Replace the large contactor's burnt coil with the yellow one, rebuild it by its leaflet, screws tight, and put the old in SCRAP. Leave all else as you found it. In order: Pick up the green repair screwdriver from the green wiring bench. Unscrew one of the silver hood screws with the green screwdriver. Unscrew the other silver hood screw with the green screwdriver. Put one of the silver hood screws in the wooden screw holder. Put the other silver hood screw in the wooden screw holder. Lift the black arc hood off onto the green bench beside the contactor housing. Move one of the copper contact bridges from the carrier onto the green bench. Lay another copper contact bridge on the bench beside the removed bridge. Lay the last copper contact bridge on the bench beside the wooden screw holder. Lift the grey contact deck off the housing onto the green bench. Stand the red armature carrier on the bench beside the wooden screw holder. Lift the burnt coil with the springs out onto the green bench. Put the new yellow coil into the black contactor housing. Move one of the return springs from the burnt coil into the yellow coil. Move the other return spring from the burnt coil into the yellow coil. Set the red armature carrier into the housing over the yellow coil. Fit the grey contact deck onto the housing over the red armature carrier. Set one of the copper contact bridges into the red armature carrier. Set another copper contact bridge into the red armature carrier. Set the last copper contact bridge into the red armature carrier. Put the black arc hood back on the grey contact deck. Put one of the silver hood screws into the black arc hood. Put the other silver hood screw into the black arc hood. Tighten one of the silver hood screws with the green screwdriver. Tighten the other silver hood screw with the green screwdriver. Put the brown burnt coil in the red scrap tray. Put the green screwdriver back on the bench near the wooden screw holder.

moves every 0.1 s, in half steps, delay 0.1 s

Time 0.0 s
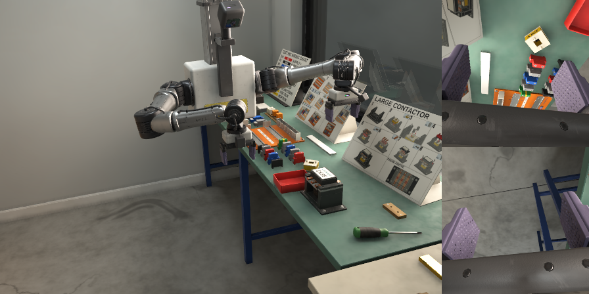C524 R499655566500600500596500526094e421621586 L600633596500600500404500473094e627598672

hold
B500501498
B500502492
B500504483
B500506473
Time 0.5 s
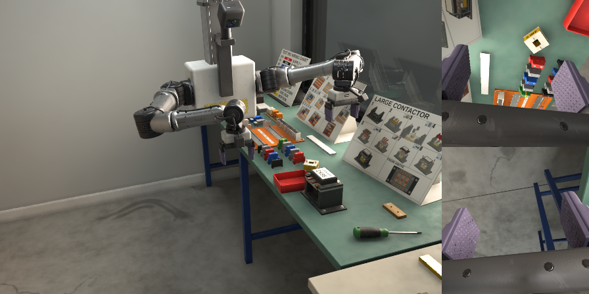C524 R497655566500600500597500524094e419621588 L598633593500600500403500476094e627598669

B500508465
B500510457
B499512450
B498514443
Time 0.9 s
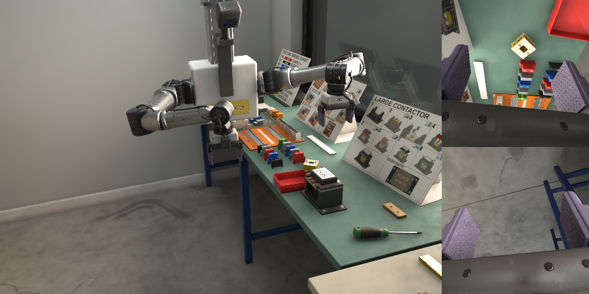C524 R484655567500600500599500512094e409621599 L587633581500600500401500488094e625598652

B498516438
B497517432
B495518427
B494519423
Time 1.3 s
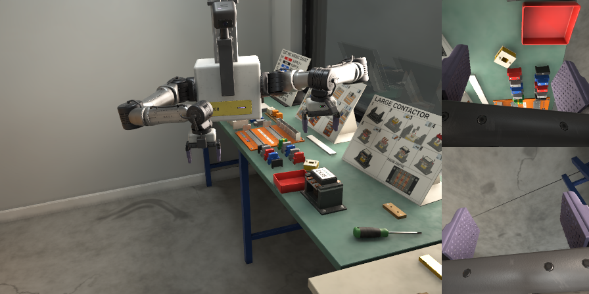C524 R463655573500600500600500492094e396621619 L567633566500600500400500508094e619598629

B493520420
B491520418
B490520417
B489520418
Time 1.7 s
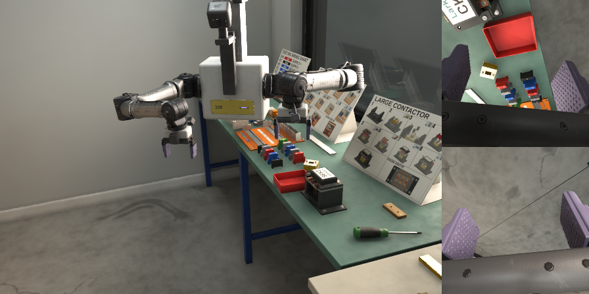C524 R437655591500600500594500465094e387621649 L536633555500600500406500535094e605598604

B487519418
B487517419
B487515422
B486513426
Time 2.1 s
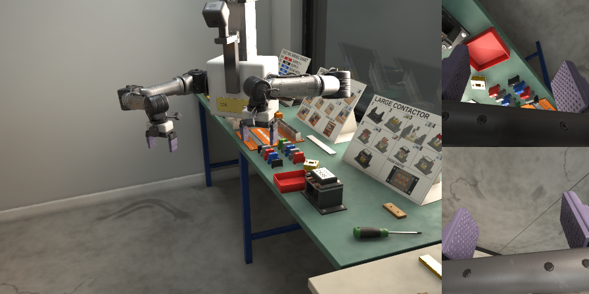C524 R422655610500600500584500446094e384621682 L510633555500600500416500554094e585598586

B487512430
B488511436
B488509442
B489507448
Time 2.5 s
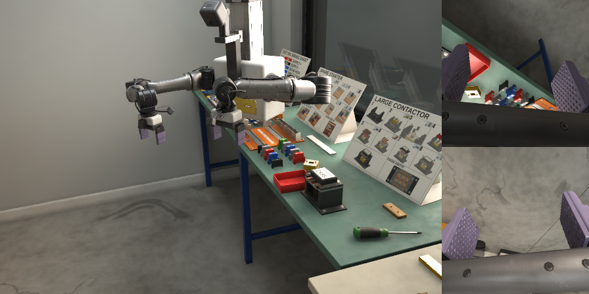C524 R410655632500600500572500430094e388621710 L487633561500600500428500570094e566598576

B491505455
B493504463
B494503471
B495502480
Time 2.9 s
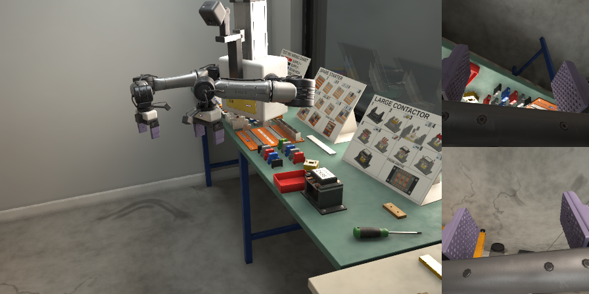C524 R405655647500600500563500422094e392621727 L473633567500600500437500577094e553598573

B498501489
hold
hold
hold
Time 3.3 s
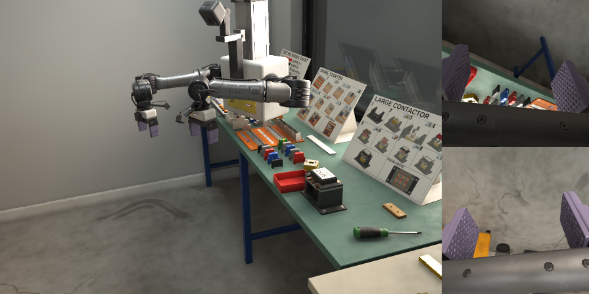C524 R404655649500600500562500421094e393621730 L470633569500600500438500579094e551598573

hold
R496492507495492504460 L521506490500502500500
R489482512490482511460 L543510477498506499460
R484472519483472516460 L567516467498510499460
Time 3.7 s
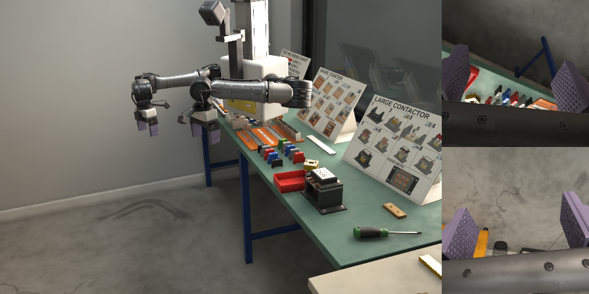C524 R403653651495600495568500427086e392620732 L476634565500600499441501581094e555600573

R480464526478464520460 L582520459498512499460
R476454533470454523468 L592524453499514497500
R472446537463446524500 L593524451497514496460e577520508
R471442539458444521500 L593524451496514498465
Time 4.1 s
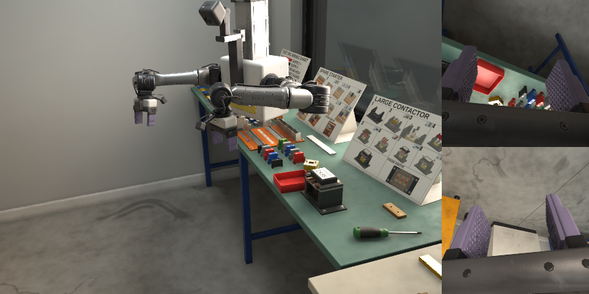C524 R399644657485595472587499451055e389618749 L493639556501600498448502585070e572605573

R474440538455444517500 L595524452496514498500
R476442537455444513500 L595526452497514496500
R479444536456446507500 L593524451496514498500
R483450532462454503500 L594524449496514498500
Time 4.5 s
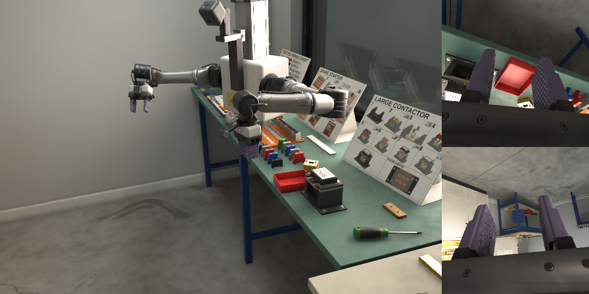C524 R394631666495578438600499491050e390622771 L513644545502600496458505590044e588612576

R487460525469462500500 L594524449496514498500
R491470518476472499500e508508540 L594524449496514498500
R494480512485482499500 L593524451496514498500
R497490505494492499500 L593524451496514498500
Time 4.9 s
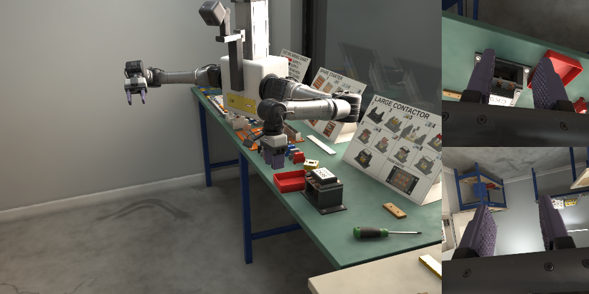C524 R391624671510565425599500514050e392624780 L536650533502600493469507595044e600618581

L594524449496514498500
L594526449496512498500
L595526452496512498500
L592526453496514498500
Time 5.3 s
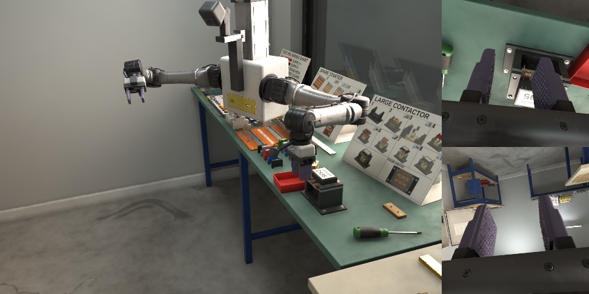C524 R391624670511565425599500514050e392625781 L554655523502600491477509597044e608622586

L592526453497514501500
R500500500 L593528451496514500500
L593528451496514498500
L593528451496514498500
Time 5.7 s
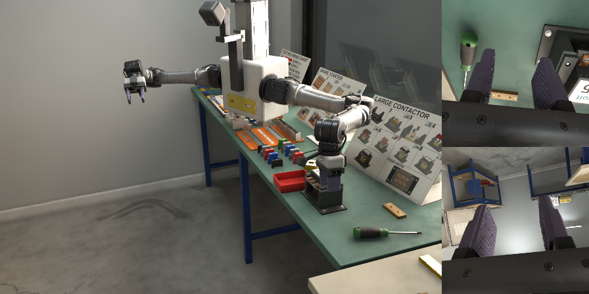C524 R391624670510565425599500514050e392625781 L574661512501599489488511599044e612623589

L591528450496514500500
L591530450496514500500
L588530451496514498500
L584532456496514498500
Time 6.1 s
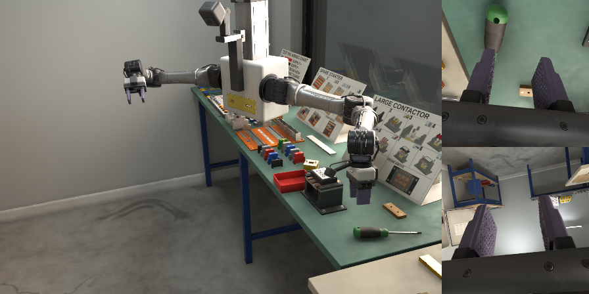C524 R391624670510565425599500514050e392625781 L596668500500599486500514599044e610623587

L576532458497512501500
L557530469497508501500
L533524479498506499500
L514514489498502499500e481496488
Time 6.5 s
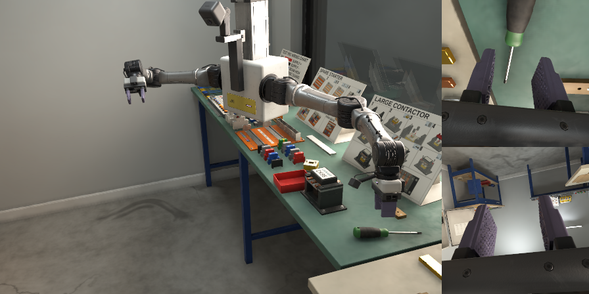C524 R391624670510565425599500514050e392625781 L606674494499599485505515599044e603623583

Le493494496
hold
hold
hold
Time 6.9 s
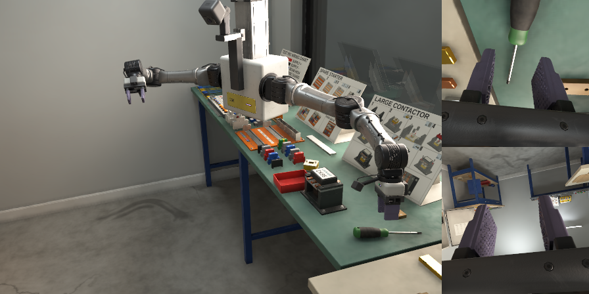C524 R391624670510565425599500514050e392624781 L607674494499599485505515599044e602622582

hold
L488514498
L474530498
L470542498498498499500
L475544496
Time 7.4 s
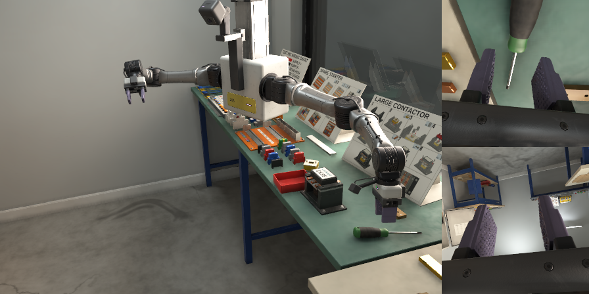C524 R391624670510565425599500514050e392624781 L602680493499599484504516599044e601623582

L487542495
L497538494
L501534494
L501528494
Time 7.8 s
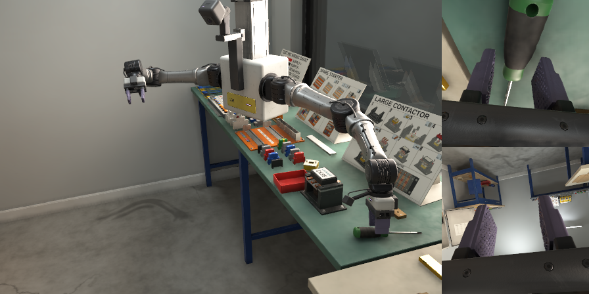C524 R391624670510565425599500514050e392624781 L601687492499599484504516599044e597626580

L499516497
hold
L500502500
hold
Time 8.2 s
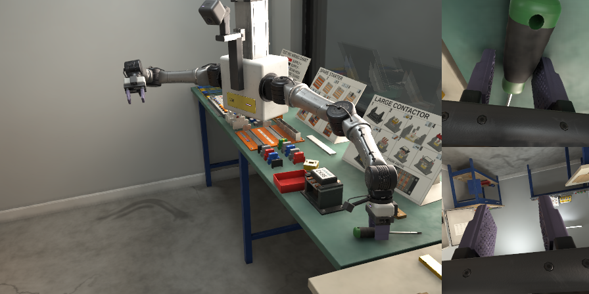C524 R391624670510565425599500514050e392624781 L601690492499599484504516599044e595627579

L500502500500500500460
L500502500498500499460
L500502500498500499460
hold
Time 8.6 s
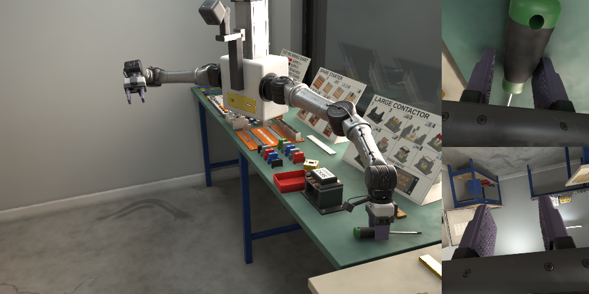C524 R391624670510565425599500514050e392624781 L601690492500599484504516599042e596626579

L500502500500500500460
L501500498500500500467
hold
L500500500
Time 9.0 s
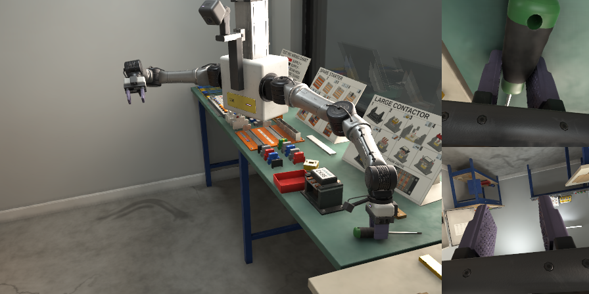C524 R391624670510565425599500514050e392624781 L601690492500599484504516599030e595627579

hold
hold
R500498500 L495478504
R499496502500498500500 L486456511501502503500
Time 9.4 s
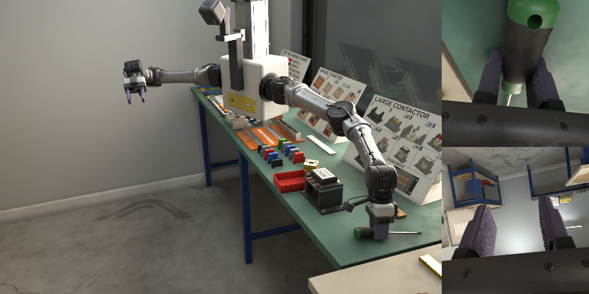C524 R391624670510565425599500514050e392624781 L600689492500599484504516599030e597626580

R502496501 L461448527500508504500
L439448545502512505500
L423452557503514506500
L416460562503516508500
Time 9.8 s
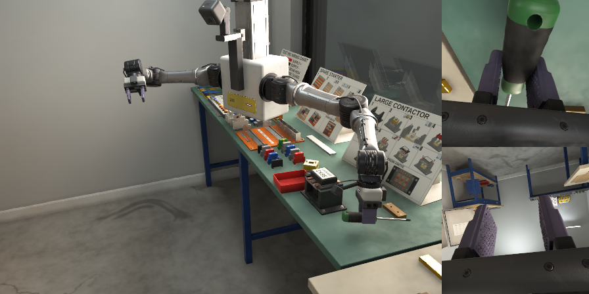C524 R392623671511565425599500515050e392624781 L587677503494599485512516598030e610623587

L411466562503518508500
L413470563505518507500
L411472562505518507500e515504515
L411474564504518509500e510506512
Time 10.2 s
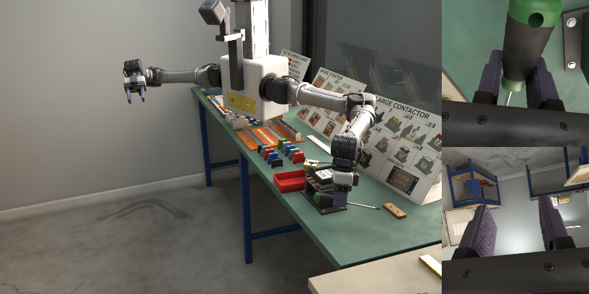C524 R392623671511565425599500514050e392624781 L568670517487598488524515596030e616623592

L410474566504518509500e503502506
L410476566505518507500e498500499
L410478566507518508500
L410478566507518508500
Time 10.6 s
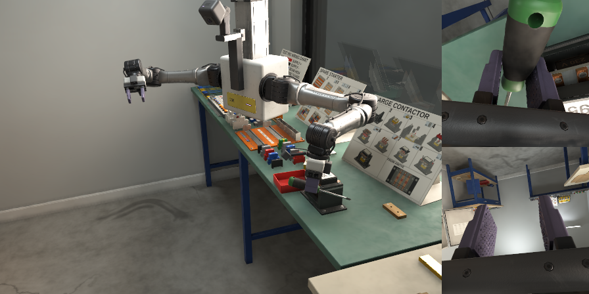C524 R392623671511565425599500514050e392624781 L550665531481598493536513592029e616623592

L408478565505518507500
L408480565506518505500
L410480566508518506500
L411482567508518506500
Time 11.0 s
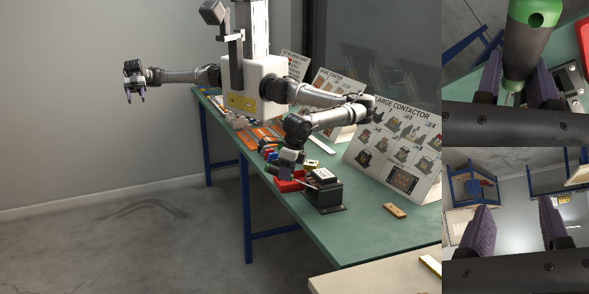C524 R392623671511565425599500514050e392624781 L533661544477597499546512588029e612622589

L412482565506518505500
L410480566505518507500
L410480566507518508500
L412482565508518506500e448486471
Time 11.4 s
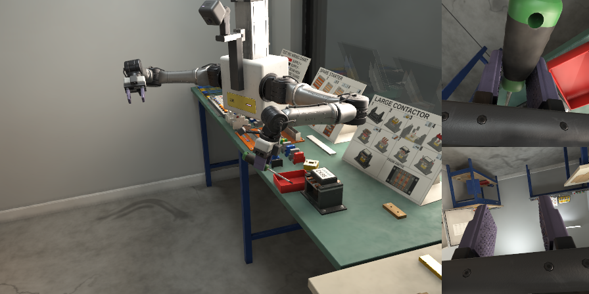C524 R392623671511565425599500514050e392624781 L512656560472596508558510581029e603620583

L412482565506516505500e441484470
L411482567506516505500e437480470
L411482567507518504500
L412482565507518504500
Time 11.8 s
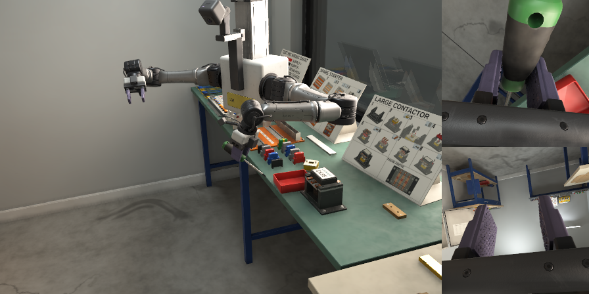C524 R392623671511565425599500514050e392624781 L495653573471595515566508575029e589616576

L412484565506518505500
L411484567508518506500
L413484568509518505500
L414484566507516504500e411480485
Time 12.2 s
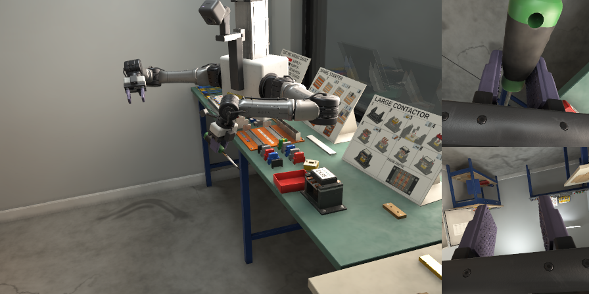C524 R392623671511565425599500514050e392624781 L474649590471592525576507564029e571614571

L412484565507516504500
L412484565507518504500
L414486566507518504500
L414484566507518504500e401492505
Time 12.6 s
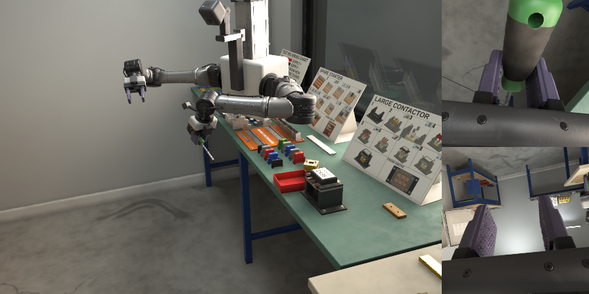C524 R392623671511565425599500514050e392624781 L456646605473590534584505554029e550611571

L414486566507516504500e400490511
L414486566508516502500e401492516
L414486566508518502500e400496523
L413486568508518502500e399500529
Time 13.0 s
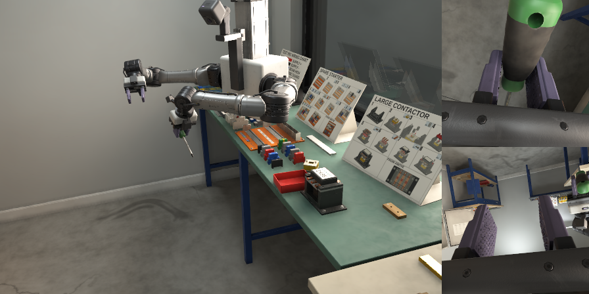C524 R392623670511565425599500514050e392624781 L437643619477588542590503543029e528609575

L413488568508516502500e401504534
L414488566508516502500e402504542
L414490566508518502500e404500550
L414490566508518502500
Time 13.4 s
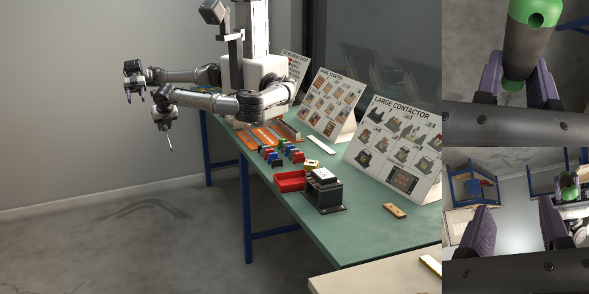C524 R392623670511565425599500514050e392624781 L419641634483585551595501530029e507610584

L414490566508516502500
L414492566508516502500
L418494563508516502500e412504578
L426498556506514501500e423504579
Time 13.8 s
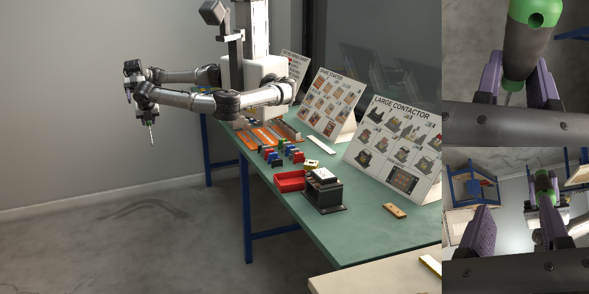C524 R392623671511565425599500514050e392624781 L401639649489581558598500518029e487612600

L442502542504510500500e440506568
L463508528503506499500e462506548
L483506511502504501500
hold
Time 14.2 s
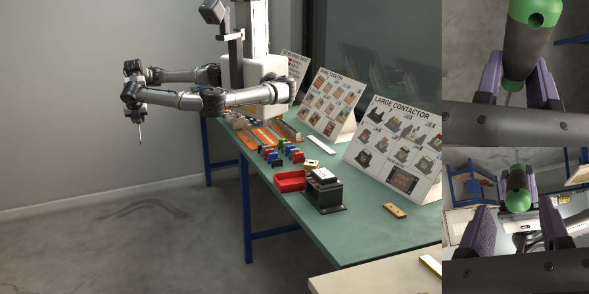C524 R392623671511565425599500515050e392623781 L394640654492580560599500514029e478613611

hold
L500498500
hold
R500492500 L500492500
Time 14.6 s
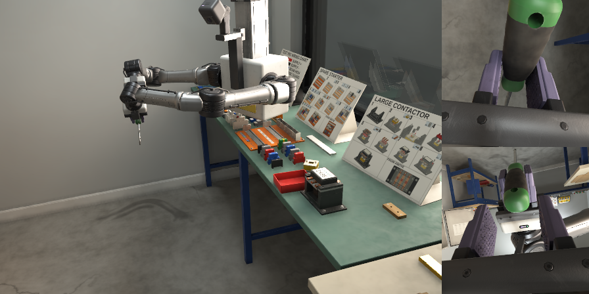C524 R392623671511565425599500514050e392624781 L394640654492580560599500514029e478613611

R500480500e500482500 L501480498e500478500
R498464499e500468500 L500464500e500462500
R498452499e500456500 L498452499e499454502
R500452500e499458497 L498452499e499458502
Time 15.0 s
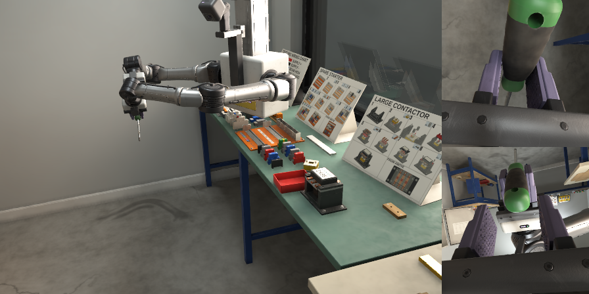C524 R391616670511565425599500515050e392617780 L394633654492580560599500514029e478606611

R500454500e500458500 L500454500e499458502
R500460500e500462500 L502460501e500460500
R500466500e500466500 L500466500e500464500
R500468500e500466500 L500466500e500466500
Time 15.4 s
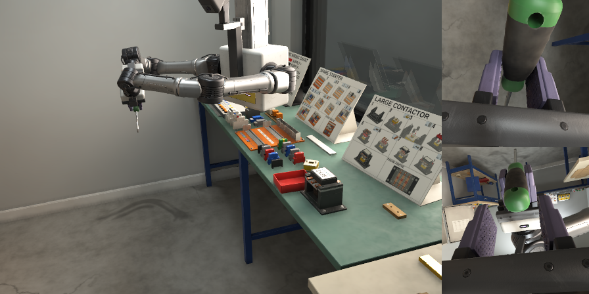C524 R391606671511565425599500514050e392609780 L394623654492580560599500514029e478598612

R500468500e500466500 L500466500e500468500
R500468500e500468500 L500468500e500468500
R500468500e500468500 L500470500e500468500
R500470500e500468500 L500470500e500468500
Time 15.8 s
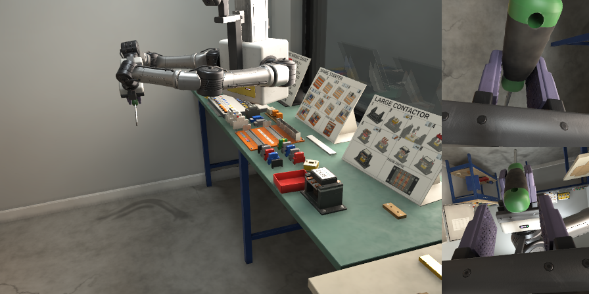C524 R392600671511565425599500514050e392602780 L394617654492580560599500514029e478591612

R500470500e500470500 L500468500e500468500
R500470500e500470500 L500470500e500470500
R500472500e500470500 L500470500e500472500
R500472500e500472500 L500472500e500472500
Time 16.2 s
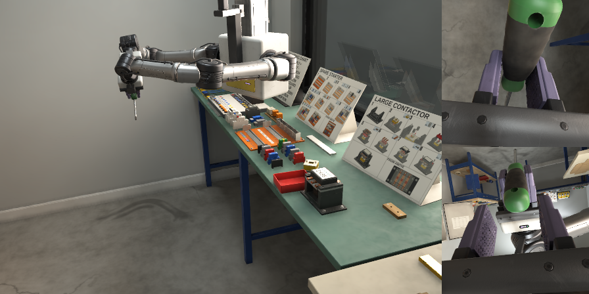C524 R392594671511565425599500515050e392595780 L394610654492580560599500514029e478584612

R500478500e501474503 L500478500e501474498
Re501482503 Le499484497
R500498500
hold
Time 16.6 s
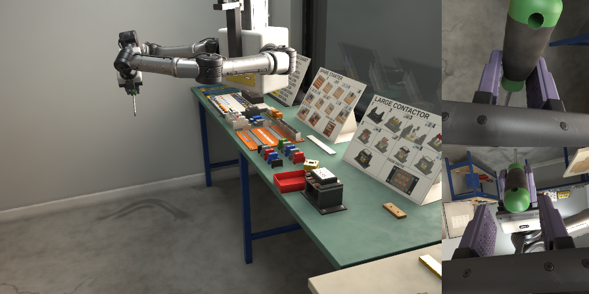C524 R391591670511565425599500515050e392591781 L394608654492580560599500514029e478581611

hold
hold
hold
B500500504
B500500510
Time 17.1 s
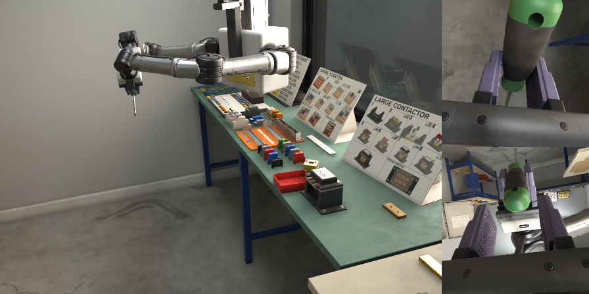C524 R392591670511565425599500515050e392591780 L394608654492580560599500514029e478581611

B500500517
B500500524
B499500531
B499500538
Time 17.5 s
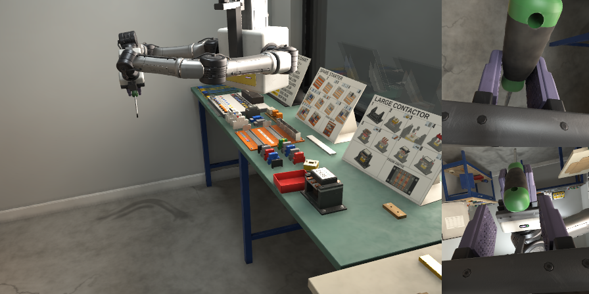C524 R395591661516565426598500522050e388591771 L399608645487580559598500521029e486581608

B499500544
B499501549
B499501554
B499500559
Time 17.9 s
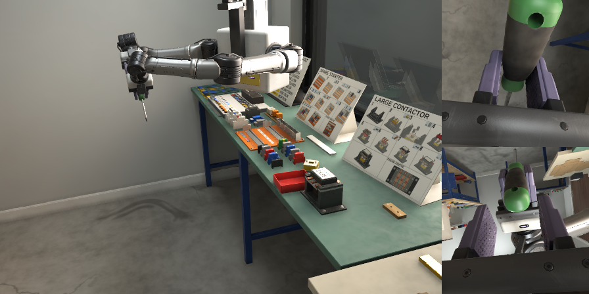C524 R405591643527565429593500536050e382591750 L411608627479580556594500535029e502581603

B499500565
B499501569
B499501573
B499501576
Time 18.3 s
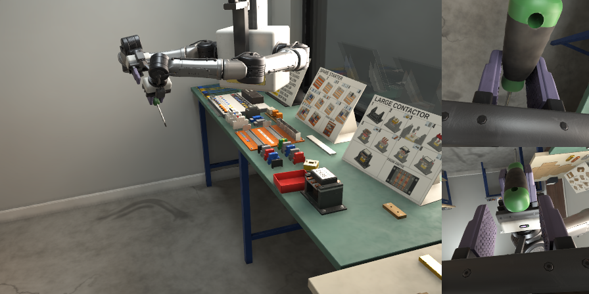C524 R420591622539565435586500551050e379591720 L429608608469580552586500551029e526581601

B499502579
B499502582
B499501584
B499501584
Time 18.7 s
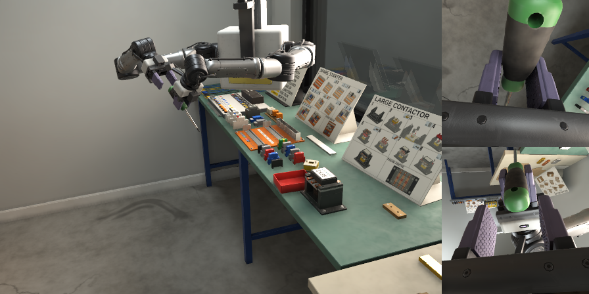C524 R447591599554565446571500571050e383591684 L459608588458580543572500570029e555581604

B499502585
R500500500 B499502585
B499502585
B500502584
